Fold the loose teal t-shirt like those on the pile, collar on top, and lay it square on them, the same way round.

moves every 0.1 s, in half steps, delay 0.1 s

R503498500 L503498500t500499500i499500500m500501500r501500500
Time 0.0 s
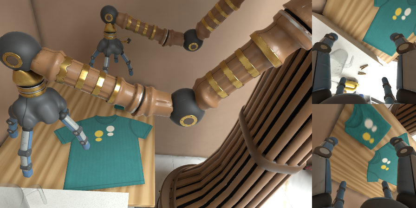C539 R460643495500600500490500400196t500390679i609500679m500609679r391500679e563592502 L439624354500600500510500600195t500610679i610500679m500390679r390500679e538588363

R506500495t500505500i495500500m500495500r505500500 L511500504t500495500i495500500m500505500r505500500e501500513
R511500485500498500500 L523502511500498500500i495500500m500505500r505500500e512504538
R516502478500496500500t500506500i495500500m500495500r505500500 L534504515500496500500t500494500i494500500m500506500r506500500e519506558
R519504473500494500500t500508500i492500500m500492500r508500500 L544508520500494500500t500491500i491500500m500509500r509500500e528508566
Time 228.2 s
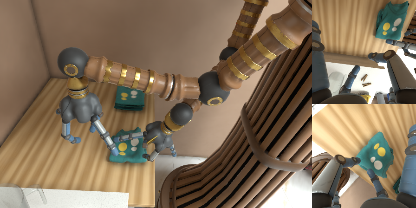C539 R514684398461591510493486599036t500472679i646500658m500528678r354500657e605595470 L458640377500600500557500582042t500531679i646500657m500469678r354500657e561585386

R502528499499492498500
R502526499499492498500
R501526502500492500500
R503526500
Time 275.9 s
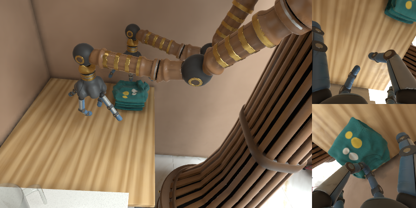C539 R485667517500600499497501600000t500494679i624500674m500508680r369500670e584600483 L451660433504600508547491588044t500532679i644500660m500468679r356500659e551581405

Ri500500499m500486492r497500498
Rt500508495i502500499
Rr497500498
Ri502500499r498500498
Rt500509495m500485491
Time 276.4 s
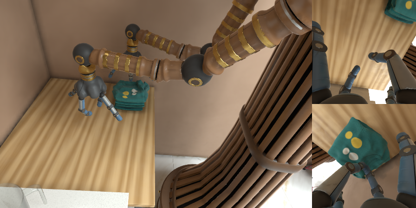C539 R485667517500600499497501600000t500494679i625500672m500508680r367500668e584600483 L451660433504600508547491588044t500532679i644500660m500468679r356500659e551581405

Ri499500500m500484491r499500499
Rt500510495r497500498
Rt500509495m500486491
Rt500508496m500487493
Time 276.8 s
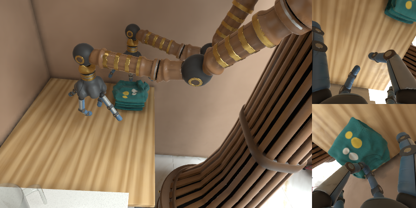C539 R485667517500600499497501600000t500494679i624500673m500508680r369500670e584600483 L451660433504600508547491588044t500532679i644500660m500468679r356500659e551581405

Rt500506497i503500499m500489494r497500497
Rt500507496i505500498r497500498
Rt500506496i506500497m500490494r496500497
Ri505500496r494500495
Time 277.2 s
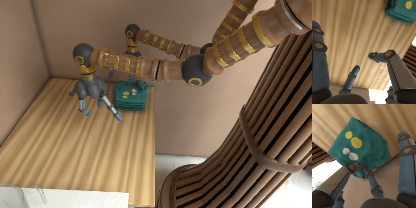C539 R485667517500600499497501600000t500494679i628500671m500508680r367500669e584600483 L451660433504600508547491588044t500532679i644500660m500468679r356500659e551581405

Rt500507496i504500497m500488493r495500496
Rt500509495i500500499m500486491r498500498
Ri497500502m500485491r499500499
Ri495500503
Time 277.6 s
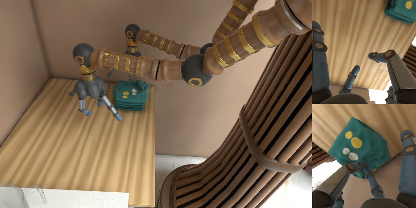C539 R485667517500600499497501600000t500494679i631500668m500508680r366500668e584600483 L451660433504600508547491588044t500532679i644500660m500468679r356500659e551581405

Rt500510495i495500503m500484491r498500499
Ri496500503m500485491r498500498
Rt500508495i497500502m500486492
Rt500505497i502500499m500491495r498500498
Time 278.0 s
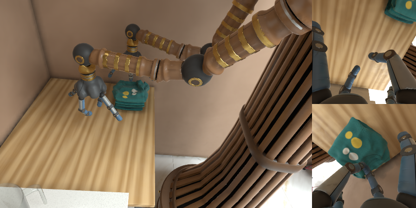C539 R485667517500600499497501600000t500494679i626500672m500508680r367500668e584600483 L451660433504600508547491588044t500532679i644500660m500468679r356500659e551581405

Ri506500496m500490495r501500500
Rt500508496i505500497m500487493r503500502
Rt500507496i502500499m500487493r504500503
Rm500489493
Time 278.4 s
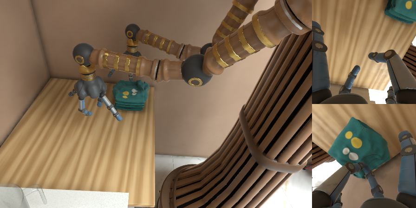C539 R485667517500600499497501600000t500494679i630500669m500508680r368500668e584600483 L451660433504600508547491588044t500532679i644500660m500468679r356500659e551581405

Rt500506496i501500499m500490494r500500499
Rt500507496i502500499m500489493r499500499
Rt500509495i501500500m500486492r500500499
Rt500510495i497500502m500484491r502500502
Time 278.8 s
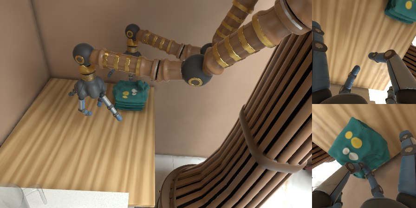C539 R485667517500600499497501600000t500494679i632500669m500508680r369500669e584600483 L451660433504600508547491588044t500532679i644500660m500468679r356500659e551581405

Rr505500503
Rt500507496i498500501m500487493
Rt500505497m500491495r500500499
Ri504500497r494500496
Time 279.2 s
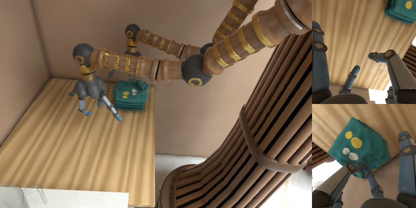C539 R485667517500600499497501600000t500494679i628500671m500508680r374500672e584600483 L451660433504600508547491588044t500532679i644500660m500468679r356500659e551581405

Ri505500497m500489494r493500496
Rt500506497
Rt500506496i502500499
hold
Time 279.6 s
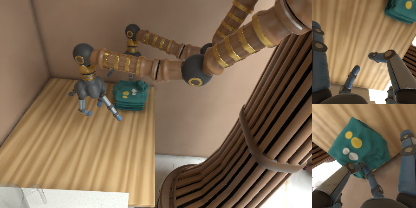C539 R485667517500600499497501600000t500493679i633500668m500508680r367500667e584600483 L451660433504600508547491588044t500532679i644500660m500468679r356500659e551581405

hold
Rt500509495i498500501m500485491r502500502
Rt500510495i497500502m500484491r505500503
Ri496500503
Rt500508495i495500503m500487492
Rt500506497i498500501m500490494r501500501
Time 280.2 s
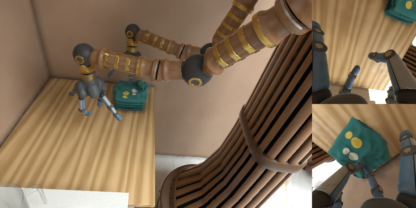C539 R485667517500600499497501600000t500494679i629500670m500508680r372500670e584600483 L451660433504600508547491588044t500532679i644500660m500468679r356500659e551581405

Ri501500499m500489494r498500499
Rt500508495i501500499m500487492r499500500
Rt500506496i501500499m500490494r499500499
Ri503500498r498500498
Rt500509495i501500499m500486492r500500499
R502498496t500511494i498500502m500483490r502500501
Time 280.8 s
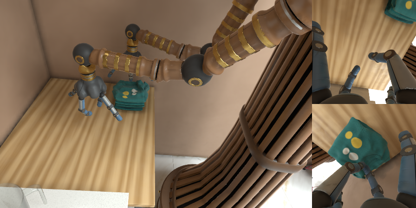C539 R485667517500600499497501600000t500493679i630500669m500508680r370500669e584600483 L451660433504600508547491588044t500532679i644500660m500468679r356500659e551581405

R500498494i494500503m500484490r505500503 L502498496
R499498493501498502500t500509495i494500503m500485491r505500503 L501498492 B500500498
R496498490t500508495i497500502m500486492r503500502 L502498487500498500500 B500500496
R495498488500498500500 L502498485 B500500495
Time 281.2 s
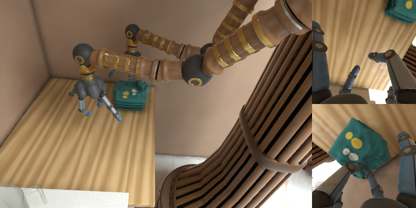C539 R485667517500600500496500600000t500494679i625500672m500508680r374500672e585600483 L451660433504600508547491588044t500532679i644500660m500468679r356500659e551581405

R492498485500498500500i501500500 L503498482500498500500 B500500494
R490496482500496500500t500509495i499500500m500485491 L501498477500496500500 B500500492
R487496479t500510495m500484491r501500501 L500498473500496500500 B500500490
R486498475500496500500i498500501 L501498470500496500500 B500500489
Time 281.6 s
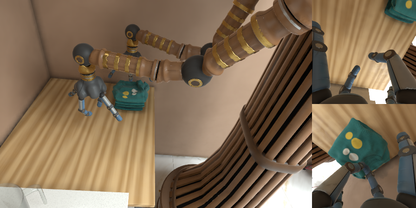C539 R485667517500600500496500600000t500494679i625500673m500508680r375500672e584599483 L451659433504600508547491588044t500532679i644500660m500468679r356500659e551582405

R486498472500494500500t500508495i499500500m500486492 L499498469500494500500 B500500488
R484498469500494500500t500506497i503500499m500490494r498500499 L498498464500494500500 B500500486
R481498469501494502500i506500496r495500497 L500498460500494500500 B500500485
R479498467501494502500t500507496i505500497m500488493 L500500457500494500500 B500500484
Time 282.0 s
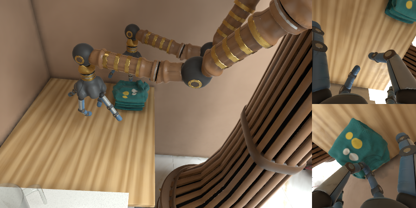C539 R485667517500600500496500600000t500493679i626500672m500508680r375500673e585599484 L451659433504600508547491588044t500532679i644500660m500468679r356500659e551584406

R478498463500494500500t500506497i504500497m500490495r496500497 L500500455500492500500 B500500483
R477498459500492500500i504500497r495500497 L499498453500492500500 B500500482
R476496457500492500500t500506497i504500498m500489494r496500497 L499498450500492500500 B500500481
R476498457498492501500t500505497i504500498m500491495r496500497 L499498448500492500500 B500500480
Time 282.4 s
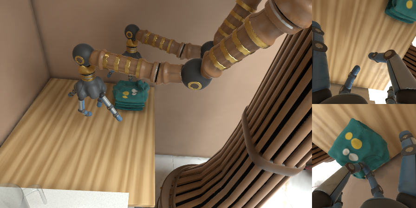C539 R485667516500600500496500600000t500494680i631500668m500508681r368500669e585598485 L451659432503600508546491588044t500532679i644500660m500468679r356500659e551586406

R475498456498492501500t500504497i505500497m500492495r496500497 L501500446500492500500 B500500479
R473498454500490500500t500505497i504500497m500491495r495500497 L499498445500492500500 B500500478
R470496454500490500500t500507496i502500498m500489493r497500498 L498498443500490500500 B500500478
R471498451500490500500t500508495i497500502m500486492r503500502 L498500440500490500500 B500500477
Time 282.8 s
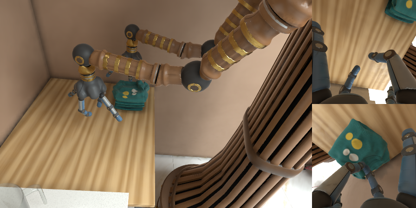C539 R485667516501600500496500600000t500493679i636500665m500508680r363500665e585596486 L451659432503600508547491588044t500532679i644500660m500468679r356500659e552588406

R469498450498492501500i494500504m500487492r505500503 L498500440500490500500 B500500476
R471498451498492501500t500509495i493500505m500485492r507500504 L500498439500490500500 B500500476
R469498450501490502500t500511494i492500505m500483490r508500505 L500498439500490500500 B500500476
R469498450501490502500t500510494i493500504r507500504 L498498438500490500500 B500500476
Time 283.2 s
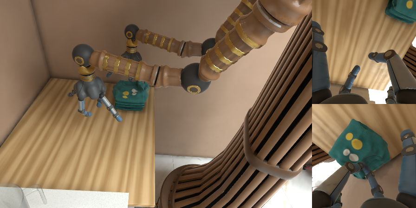C539 R484667516500600500496500600000t500494679i631500669m500508680r369500669e585594487 L451659432503600508546491588044t500532679i644500660m500468679r356500659e552591407

R469498450500490500500t500508495m500487492r505500503 L498500438500490500500e496502490 B500500476
R469498447498490501500i499500501r502500501 L498500438500490500500 B500500475
R468496448498490501500t500509495m500485491 L498498440499490498500 B500500475
R471498451500490500500t500510494i499500500m500484490r501500501 L500498439497490500500 B500500476
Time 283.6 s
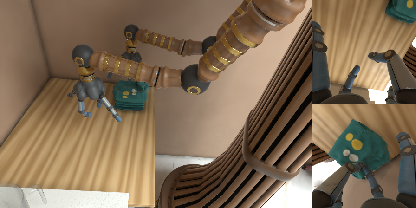C539 R484667516500600500496500600000t500493679i626500672m500508680r375500672e585592488 L451660431503600509546491588044t500532679i644500660m500468679r356500659e552592409

R469498453500490500500i498500501r502500501 L500500439498492501500 B500500476
R471498451498490501500i498500501m500484491 L500498442500492500500 B500500476
R473498451498490501500m500484490r502500501 L498498443500490500500 B500500477
R472496453500490500500i498500501r501500501 L500498442500490500500 B500500478
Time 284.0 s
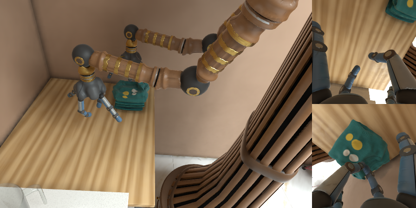C539 R484667516500600500496500600000t500494679i624500673m500508680r377500673e585590489 L451659431503600508546491588044t500532679i644500660m500468679r356500659e552594409

R473498454500492500500m500484491 L501498443500492500500 B500500478
R473498457500492503500m500484490 L500498449500492500500 B500500478
R474498459500492503500 L499500450500492500500 B500500479
R477498459500492500500t500510495m500484491 L500500452499492498500 B500500481
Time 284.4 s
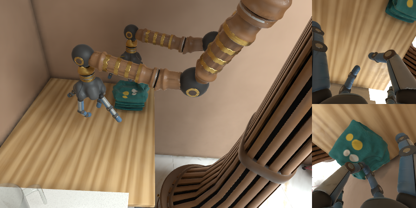C539 R484667515500600500496500600000t500494679i623500674m500508680r377500674e585587490 L451659431503600509546491588044t500532679i644500660m500468679r356500659e552596409

R478498463500492500500m500484490 L502498453498492501500 B500500482
R478496466498492501500t500509495m500485491 L500496457498492501500 B500500482
R481498466498494501500t500506496i502500499m500489494r498500499 L501498459500492500500 B500500483
R484498469500494500500i505500497r495500497 L501498462500494500500 B500500485
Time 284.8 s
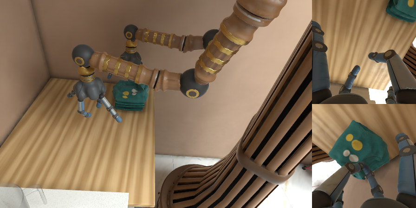C539 R484667515500600500496500600000t500494679i623500674m500508680r377500674e585585490 L451659431503600508546491588044t500532679i644500660m500468679r356500659e552597410

R483498472500494500500t500508496i506500497m500487493r494500497 L501498465500494500500 B500500486
R486498475498494501500t500510495i503500498m500485491r497500498 L501498470 B500500487
R489498478498496501500t500509495i499500501r501500500 L500498473500496500500 B500500488
R488496481501496502500t500506496i499500500m500490494r501500500 L503498476500496500500 B500500490
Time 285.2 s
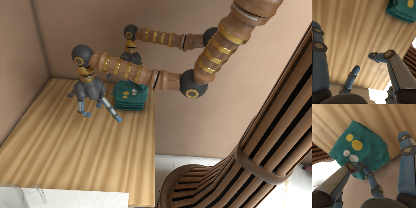C539 R484667515500600500496500600000t500494679i627500671m500508680r372500671e585583490 L451660431503600508546491588044t500532679i644500660m500468679r356500659e552598410

R491498484500496500500i503500498r497500498 L503498479500496500500 B500500491
R494498484t500508496m500487493 L503498482 B500500493
R495496488498498501500t500510495i501500500m500485491r499500500 L502498485500498500500 B500500494
R498498491t500509495i498500502r502500502 L504498489 B500500496
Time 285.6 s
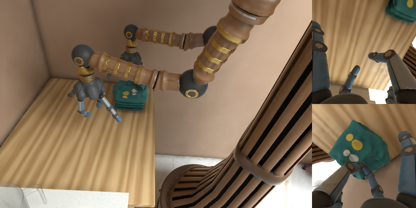C539 R484667515500600500496500600000t500493679i629500670m500508680r371500670e585582490 L451659431504600509546491588044t500532679i644500660m500468679r356500659e552598410

Rt500506496i498500501m500490494r502500501 L503498495498498501500 B500500497
R503498497i501500499r498500499
Rt500508496i503500498m500487493
Rt500510495i501500500m500485491r499500500
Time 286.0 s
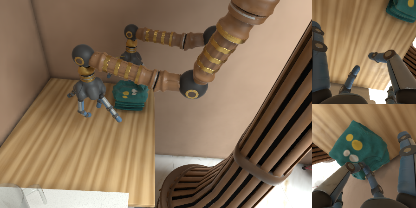C539 R484667515500600499496501600000t500493679i628500670m500508680r371500670e585582490 L451660431503600508546492588044t500532679i644500660m500468679r356500659e552598410

Rt500509495i497500502r502500501
Rt500506496i498500501m500490494r501500500
Ri502500499r498500498
Rt500507496m500488493r498500498
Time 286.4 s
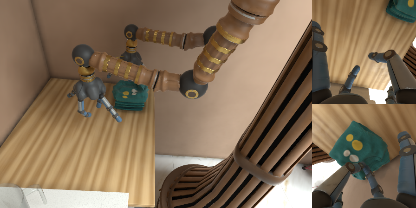C539 R484667515500600499496501600000t500493679i628500671m500508680r371500670e585582490 L451660431503600508546492588044t500532679i644500660m500468679r356500659e552598410

Rt500510495i500500499m500484491r501500500
Rt500510494i498500501m500484490r504500503
Rt500508495i497500502m500486492r504500503
Rt500507496i499500501m500489493r502500501
Rt500509495i498500501m500485491
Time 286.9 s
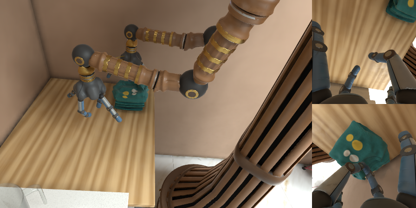C539 R484667515500600499496501600000t500494679i628500671m500508680r373500672e585582490 L451660431503600508546492588044t500532679i644500660m500468679r356500659e552598410

Ri498500501r501500500
Rt500510495i497500501m500484491r502500501
hold
Rt500508495m500486492
Rt500505497i503500498m500491495r497500499
Ri507500496r493500496
Rt500507496m500488493
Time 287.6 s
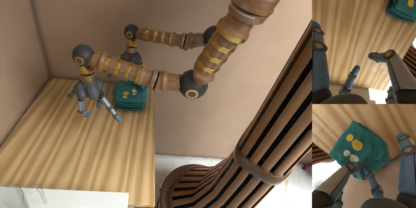C539 R484667515500600499496501600000t500493679i627500671m500508680r372500671e585582490 L451660431503600508546492588044t500532679i644500660m500468679r356500659e552598410

Ri503500498r497500498
hold
Ri499500501r501500501
Rr502500501
Ri499500501
Rr502500501
Ri499500501
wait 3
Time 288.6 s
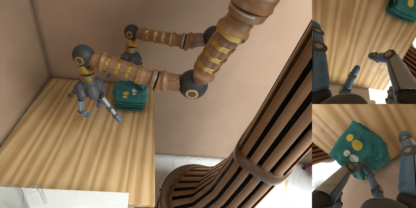C539 R484667515500600499496501600000t500494679i629500671m500508680r372500670e585582490 L451660431503600508546492588044t500532679i644500660m500468679r356500659e552598410

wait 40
R512498505500500503500 L502498517
R525496510500498506500t500506496i499500500m500490494 L501498534
R532496512499498508500t500503498i504500497m500494496r496500498 L500498545498500501500
R532498515499498508500t500501499i512500491m500497498r489500492 L500498548
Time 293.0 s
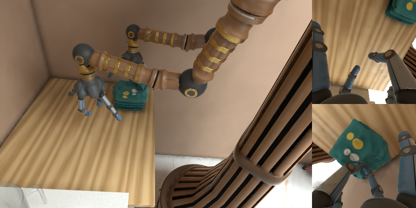C539 R487667517497600499495501600000t500493679i628500671m500508680r372500670e591586490 L450660436503600508546492588044t500532679i644500660m500468679r356500659e551597413

R534498515498498510500t500493500i517500488m500505499r486500490 L498498552498500501500
R534498515499498511500t500498500i512500491m500501499r487500490 L498498555
R536498517499498511500t500493500i507500494m500506499 L499498559498500501500
R537498515499498511500t500498500m500503500 L499500562
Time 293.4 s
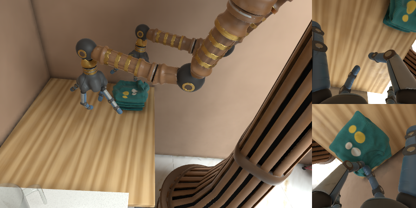C539 R493667520489599499494501600002t500489679i644500660m500510679r357500660e602592489 L449660447503600507546493589044t500532679i644500660m500468679r356500659e549595420

R537498515499496511500t500493500i505500496m500508500r498500498 L499500565498502501500
R536500517499496511500t500498500i503500497m500503501r499500499 L501500568t500499500i502500498r498500498
R534500518499498511500t500493500i504500496m500507500 L502500572498500501500i503500497m500501500r497500497
R533500514499498514500t500498500i501500499m500503500 L502502572
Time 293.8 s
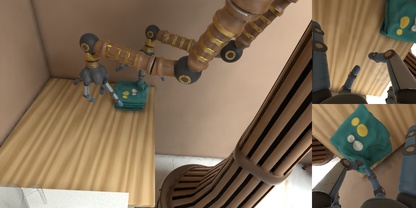C539 R501666523481598498491501600013t500484679i645500659m500516679r354500658e614597488 L449661462503600505547494588044t500532679i643500660m500468679r356500660e547591428

R528500510499496514500t500493500i501500499m500507500 L502502572498500501500i504500496
R522500510499496514500t500498500m500503500 L504502574
R515498508499498514500t500493500m500507500 L505502573500500503500
R514500504498498513500t500489500m500511500 L508504573497502503500t500499500i503500497r498500498
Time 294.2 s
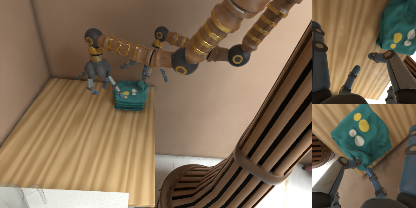C539 R505666526471596497489500599024t500478679i646500658m500522679r354500658e623600486 L449662478503600504546495588042t500531679i643500660m500469679r356500660e544586436

R507498502499498508500t500488500m500512500 L509506577i504500496r497500497
R504500502 L509508580500500503500
L509510580500500503500r496500496
L510514579
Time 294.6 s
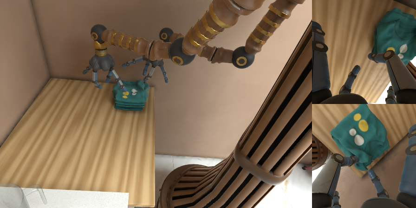C539 R506666527466594496488500599048t500466679i646500658m500533678r354500658e625600485 L450664496501600502547498588041t500530679i643500660m500469679r357500660e540579445

R500500500 L509514574500500503500
L511514567500500503500i503500497m500501500r497500497
R502500499 L511512555500500503500t500497499i502500498m500504499r498500498
R502500499 L510510542t500499500i503500497m500501500r497500497
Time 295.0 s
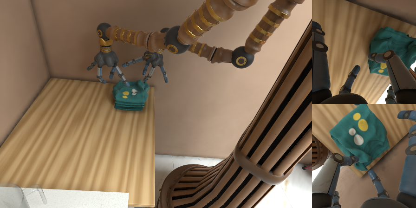C539 R506667527466594496488500599049t500466679i646500658m500534679r354500658e625600485 L452668512501600500547499588041t500530679i642500661m500469679r357500660e534572452

R499500498 L512508529i503500497r495500496
R497500500 L515504524500500500500
R499502498 L522504516t500501500i503500497r497500497
R499502498 L526502512i503500497
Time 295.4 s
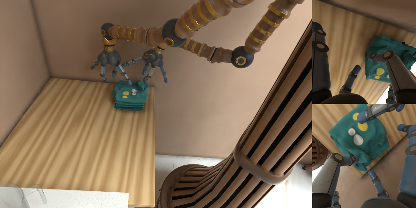C539 R506667527466594496488500599049t500466679i646500658m500534679r354500658e625600486 L455670518500600500547500588039t500529679i641500662m500471678r354500658e533568455

R499500498 L531502508i503500497
R497498500 L529500506i503500497
R496500498 L527502500i503500497
L523500499i503500497
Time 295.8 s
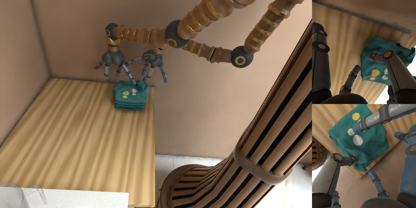C539 R505668527466594496488500599049t500466679i646500658m500534679r354500658e624600486 L461670520500600500547500588039t500530679i639500664m500471678r354500658e538571455

L513500497
L506498498i505500496
Li506500495
hold
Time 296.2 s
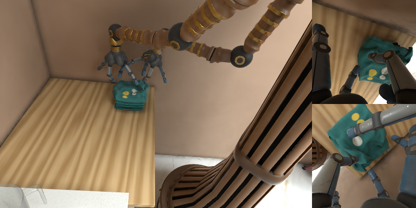C539 R504668527466594496488500599049t500466679i646500658m500534679r354500658e623600486 L463671520500600500547500588039t500530679i638500664m500471678r354500657e539572454

Li505500496
Li505500496
L503498497i505500496
R503498500 L504500499i503500497
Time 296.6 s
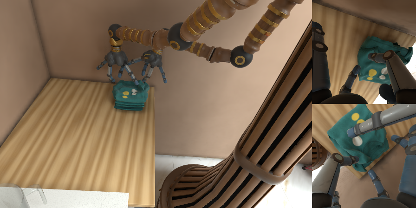C539 R504668527466594496488500599049t500466679i646500658m500534679r354500658e624600486 L463671520500600500547500588039t500530679i643500660m500471678r354500657e539572454

hold
hold
hold
L500496497
R502496499e493508504 Le499502508
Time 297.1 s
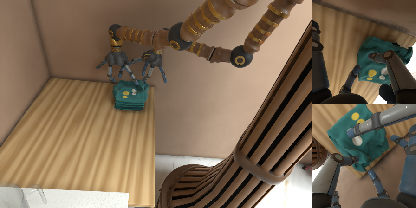C539 R505668527466594496488500599049t500466679i646500658m500534679r354500658e624600486 L463671521500600500547500588039t500530679i646500658m500471678r354500657e539572454

Re493518504 L503496497e505516509
Re491526502 Le505526506
Re491530502 Le504528505
R500498497e491532502 Le502530506
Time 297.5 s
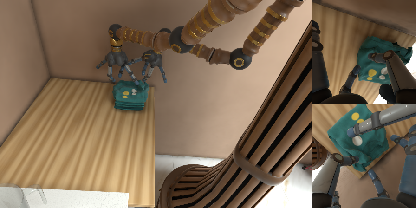C539 R505668527466594496488500599049t500466679i646500658m500534679r354500658e624605486 L463671521500600500547500588039t500530679i646500658m500471678r354500657e542578455

Re491528505 Le500526506
R500500497e491522505 L502500499500500500500e498518507
Re491514502 Le495508507
hold
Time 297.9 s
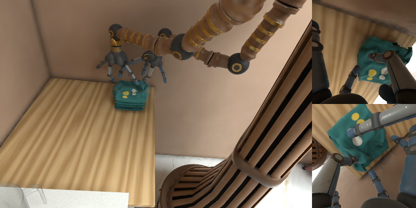C539 R505668527466594496488500599049t500466679i646500658m500534679r354500658e623611486 L463671521500600500547500588039t500530679i646500658m500471678r354500657e544584455

hold
hold
hold
hold
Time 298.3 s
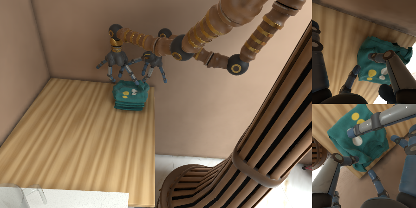C539 R505668527466594496488500599049t500466679i646500658m500534679r354500658e623611486 L463671521500600500547500588039t500530679i646500658m500471678r354500657e544584455

R497502500 L500500497
R494506500 L500502497498498501500
R494508500501500502500 L500504497
R492512499503500500500 L502506499498498501500
R492514499503500500500 L502508499498496501500
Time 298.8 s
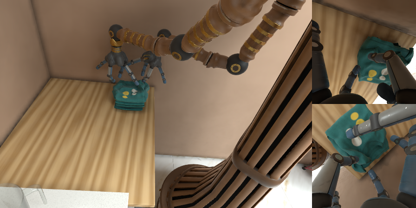C539 R503670528466594496488500599049t500466679i646500658m500534679r354500658e622611486 L463672520499600499546501589039t500530679i646500658m500470678r354500657e543584456

R493514498 L500508500
R497518500 L499508498498498501500
R497520500501500502500 L499506498498496501500
R497522500 L502506499498496501500t500497499i499500501m500504499r502500501
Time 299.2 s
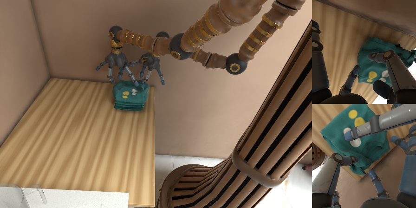C539 R501674528466594497488499599049t500466679i646500658m500534679r354500658e621610487 L462674521499600498544503590039t500530679i646500658m500471678r354500657e542583456

R499522498 L500506500498498501500t500499500i501500500m500500501r499500500
R499520498 L500506500498498501500t500497499i499500501m500504499r501500501
R500522497 L499506498498498501500t500501501i500500499m500499501r499500499
R500518497 L500506497498498501500
